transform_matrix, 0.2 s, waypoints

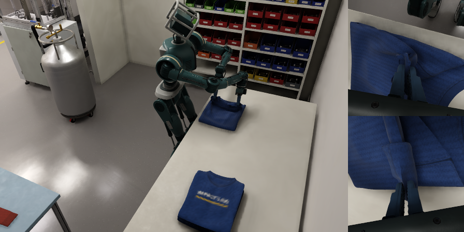R 498 14 886, 4 -35 -94, -1 94 -35, 8. L 316 20 893, 0 -41 -91, 0 91 -41, 7. Base. Camera 807 -1719 2156, -34 70 -63, 91 42 -3
right matrix: -0.999 -0.006 0.042 0.498 -0.020 0.938 -0.347 0.014 -0.037 -0.348 -0.937 0.886; gripper: 0.008
left matrix: -1.000 -0.001 -0.003 0.316 0.000 0.913 -0.408 0.020 0.004 -0.408 -0.913 0.893; gripper: 0.007
base: 0.000 0.000 0.000

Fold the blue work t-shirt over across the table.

right matrix: -0.999 -0.003 0.049 0.499 -0.022 0.925 -0.379 0.025 -0.045 -0.379 -0.924 0.871
left matrix: -1.000 0.000 0.000 0.315 0.001 0.890 -0.456 0.032 0.000 -0.456 -0.890 0.878; gripper: 0.005
